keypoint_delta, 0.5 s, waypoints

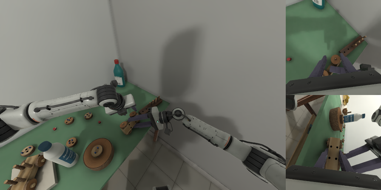R -62 494 293, -93 37 4, -35 -91 23, 43. L -77 450 344, 16 89 43, 93 -28 23, 58. Base. Head -6 43. Camera 1257, 0 68 73, 100 0 0

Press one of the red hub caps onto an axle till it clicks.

R500500500497493503503511498 L361499490448529470491492499 B500500500
